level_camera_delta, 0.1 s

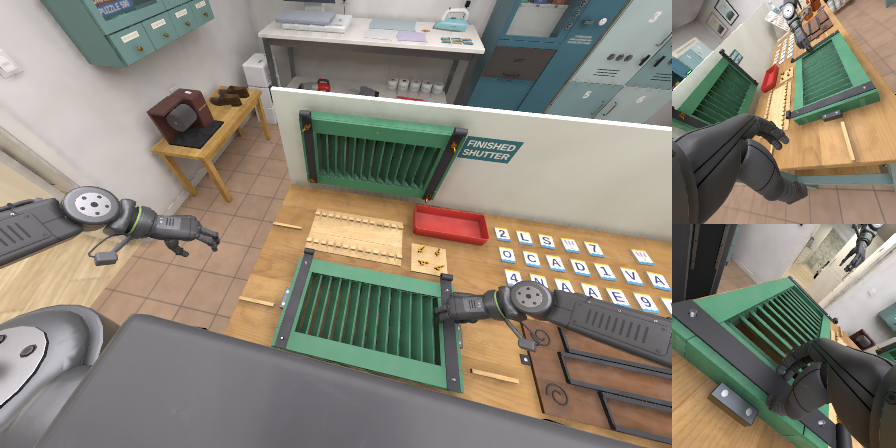R 303 633 135, -1 100 -2, -98 0 18, 27, tips 13 19 104, 20 60 105, 5 59 105, -9 36 47, -18 35 43. L -328 477 260, 0 100 0, -95 0 -31, 53, tips 13 -6 104, 20 -72 105, 6 -72 105, -8 -34 55, -18 -33 50. Base. Camera 688, 0 82 58, 100 0 0

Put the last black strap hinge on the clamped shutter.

R500482501500500500499t499500500i500500500m500500500r500499504l501499503 L500500500500500500501t500500500i500500500m500500500r500500500l500500499 B500500500
